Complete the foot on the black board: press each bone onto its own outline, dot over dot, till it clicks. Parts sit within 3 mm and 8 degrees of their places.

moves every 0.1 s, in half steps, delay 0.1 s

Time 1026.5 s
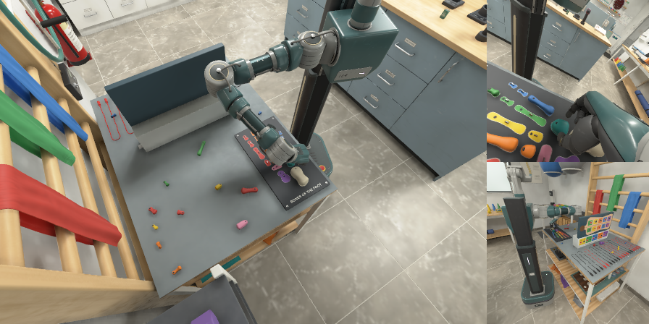C561 R547705368494599511591501541017t515525624i515570625m507544574r490540566l479539559e480637407

Rt500503500i500497500
R503500500t500503500i500497500
Rt500503500i500497500
Rt500503500i500497500
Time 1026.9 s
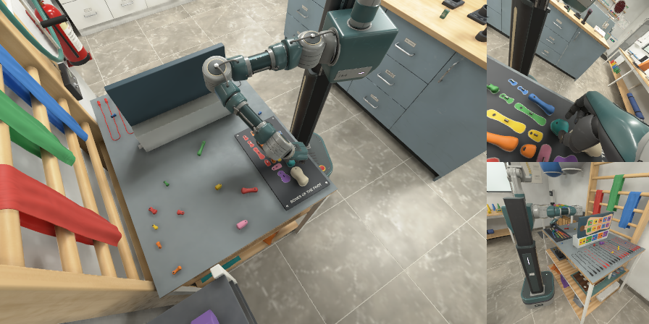C561 R547705368497600505591500541011t515529624i515567625m506544574r490540566l479539559e478636412

Rt500503500i500496500
Rt500503500
Rt500503500i500496500
Rt500503500i500496500
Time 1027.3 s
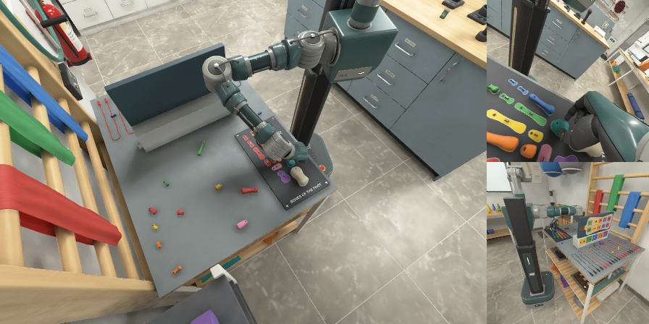C561 R547705368497600505591500541006t515532624i515563625m506544574r490540566l479539559e478636412

R501500501t500503500i500496500
R501504501t500503500i501496500
R503510503t500503500i501496500
R503514503t500503500i501496500
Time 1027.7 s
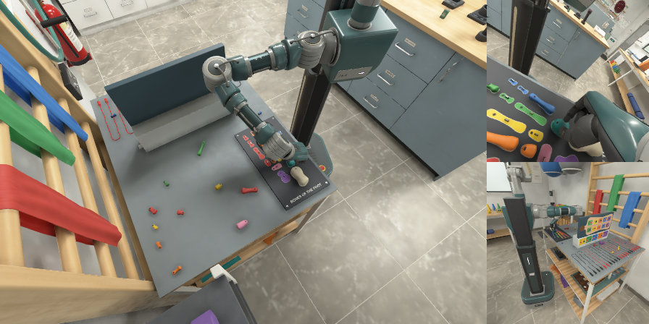C561 R547706368497600505591500541001t515536624i516559625m506544574r490540566l479539559e478636412

R500516503t500503500i500496500
R499522501t500504500i499502500
R499526501t500503499i500498499
R499528501t501507498i501494498m500500498r500500498l500500499
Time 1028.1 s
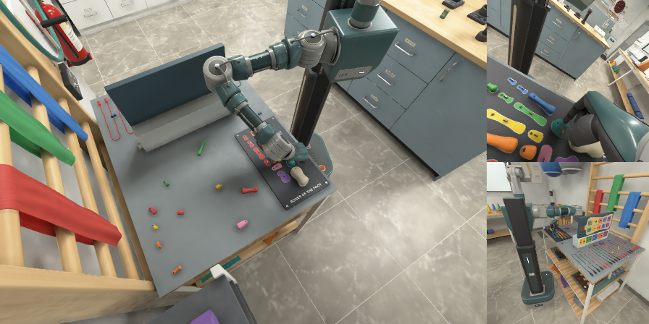C561 R547707368497600505591500541000t515536625i516557625m506544574r490540566l479539559e478636412

Rm500500497r500500497l500500498
Rm500500497l500500497
Rm500500497r500500497
R497522500
R501504499501500501500m500500497r500501498l500501498
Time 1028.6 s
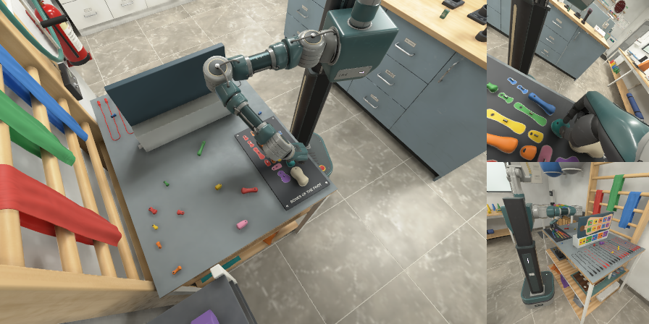C561 R547707368498600505591500541000t515536625i516557625m506544571r490540563l479539557e478636412

R509482492504500501500m500500498l500501499
R533458471511502506500t500500499i500500499m500499500r500501500e516490451
R555438451520506511500t499487501i498513501m500500502r500500502l500500502e534486415
R570424437523510514500t499480501i498520501m500501504r500498503l500500503e549480396
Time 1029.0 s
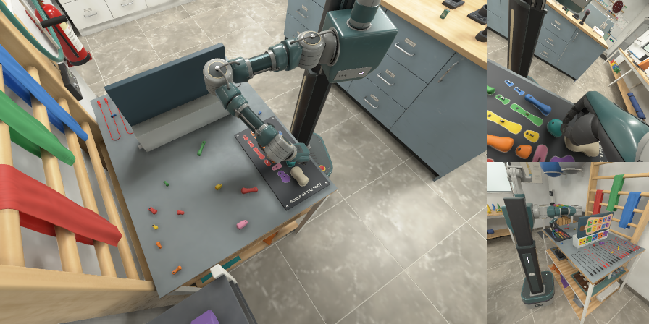C561 R550703366496599509592500540000t516540623i517553624m506544569r490541561l479540555e480636407

R575414434523516514500t500483501i499517501r500498503l500500502
R573404437521522516500t500490500m500500502r500500502l500500502
R568400441517526517500m500500501
R563394447513534518500m500499501r500501501e554452444
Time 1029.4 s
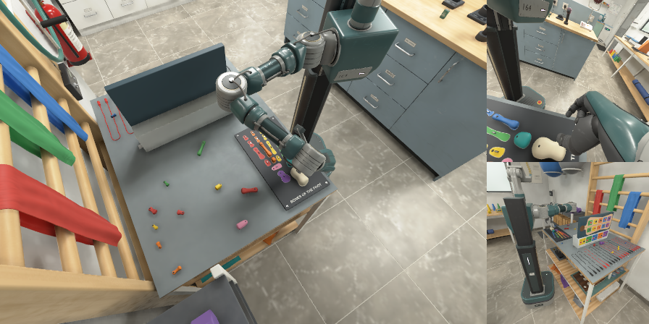C561 R565685352487595527595505530023t515521624i515573625m506545572r490539565l478540558e492631386

R557388455508540520500l501499501e547444459
R548382466503546523500m500499501e538436476
R543380475498552524500e534432486
R538378485496554530500e533428493
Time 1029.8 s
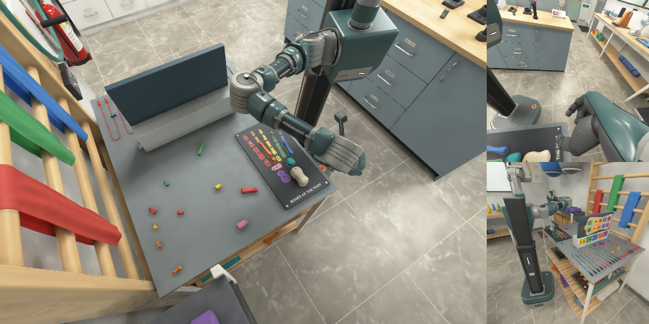C561 R577661342482591537598519502024t515519624i515574625m506544574r490540566l479539560e503619376

R534380495493552532500e538418499
R528382506490550535500e542412506
R521384516487546538500e542412514
R504390530483544537500e532416527
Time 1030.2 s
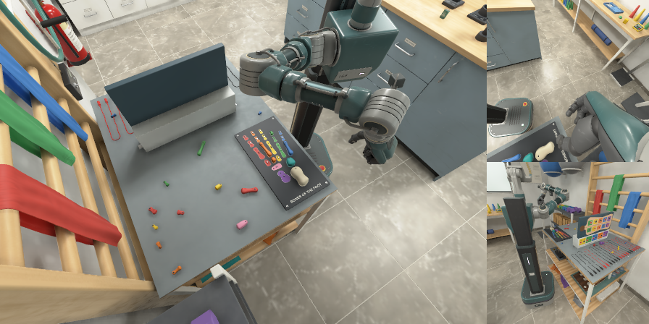C561 R583635340476588540585540464024t515519624i515574625m506543574r491540566l479539560e511601376

R484396541477542534500e514424543
R459406549469542528500e487438561
R437418556462542521500
R415436565458540511500
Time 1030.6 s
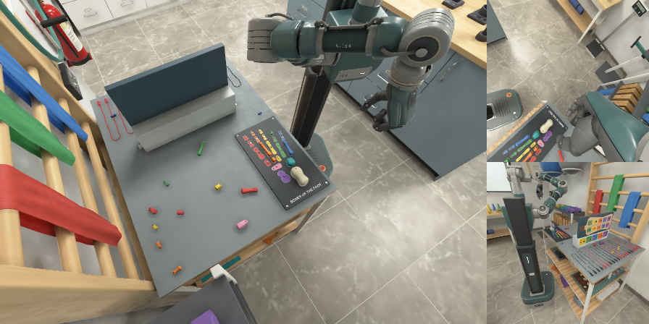C561 R579612347467588534557547433024t515519624i515574625m506543574r491540566l479539560e514584386

R402454572455538503500
R402478572455532494500
R412496567458526488500e408568583
R430508558466518488500e425574563
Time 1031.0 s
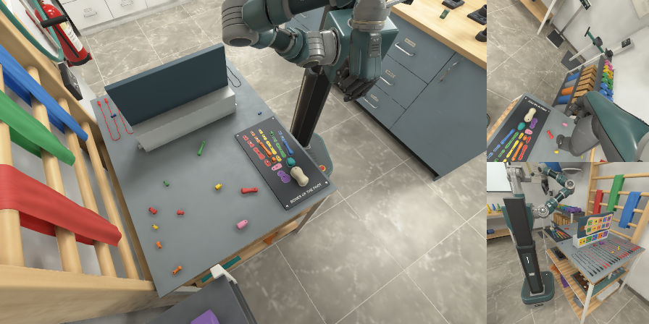C561 R559602360472595512533521408024t515519624i515574625m506543574r491540566l479539560e496587404

R450510544475510491500e447572535
R477508522487506496500e473546513
R496504507
hold
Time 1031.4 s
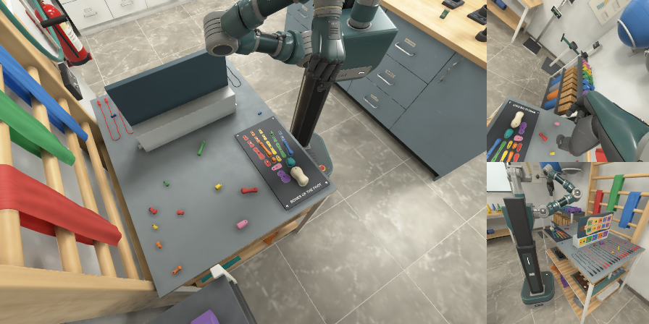C561 R547604368480598495524500403024t515519624i515574625m506543574r491540566l479539560e485600413

hold
hold
B495498500
B485494500
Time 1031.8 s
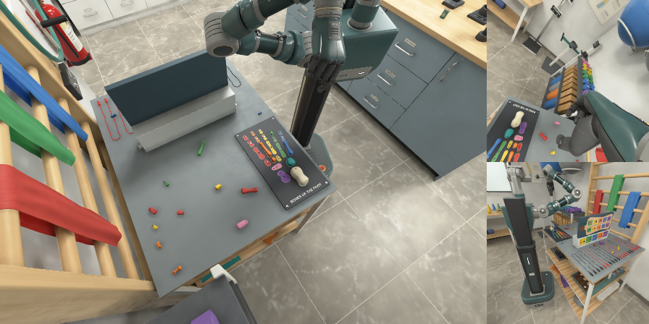C561 R548604368479598495524500403024t515519624i515574625m506543574r491540566l479539560e485600413

B474490501
B464487501
B455483502
B448480502
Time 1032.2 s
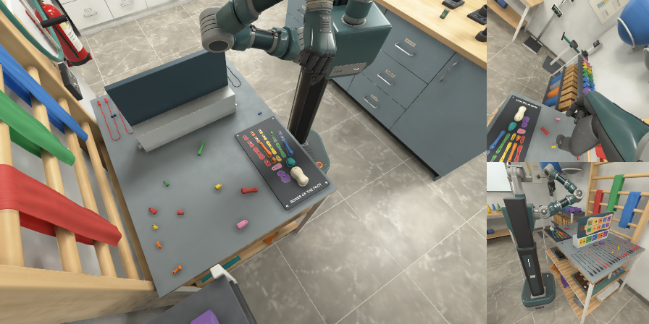C561 R542604377479598496524501403024t515519624i515574625m506543574r491540566l479539560e479601422

B443479502
B440478502
B439477503
B439477503
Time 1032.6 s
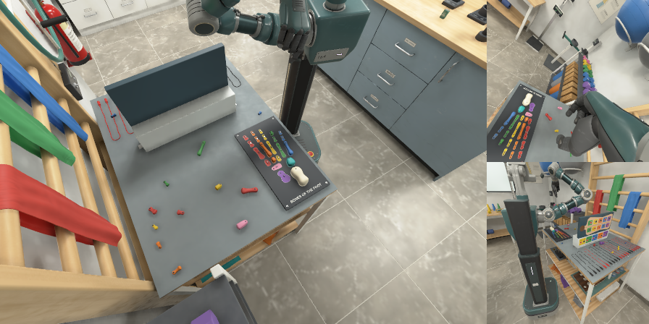C561 R529604402480598495525500403024t515519624i515574625m506543574r491540566l479539560e464600449

B441478502
B445479502
B451481502
B458484502
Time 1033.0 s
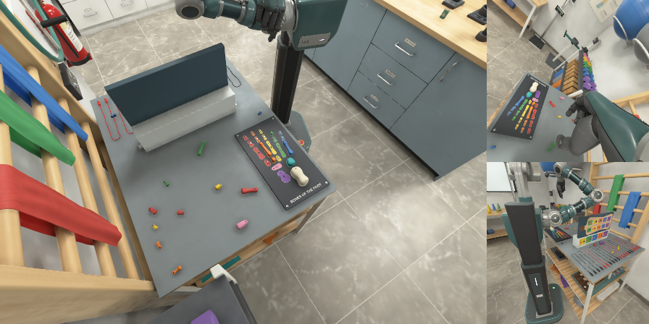C561 R517604423480598495525500403024t515519624i515574625m506543574r491540566l479539560e454600466

B467487501
B476491501
B486495501
hold
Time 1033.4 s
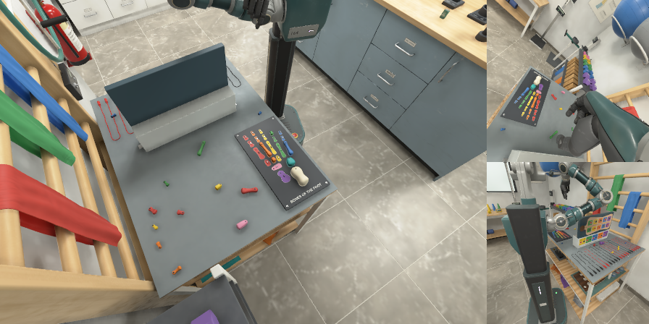C561 R509604437480598495526500403024t515519624i515574625m506543574r491540566l479539560e445600480

hold
hold
hold
hold
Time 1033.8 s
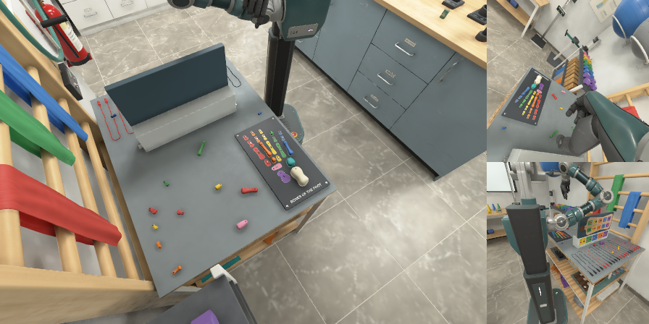C561 R509604437479598495526501403024t515519624i515574625m506543574r491540566l479539560e445600480

R500498506
hold
hold
R480504500496492496500
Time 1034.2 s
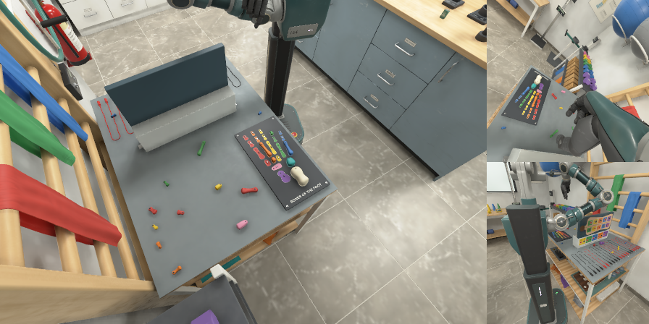C561 R508604437480598495526500403024t515519624i515574625m506543574r491540566l479539560e445600481

R453512495489482491500
R422520492483474483500
R404524494479468479500
R385532501478470474500
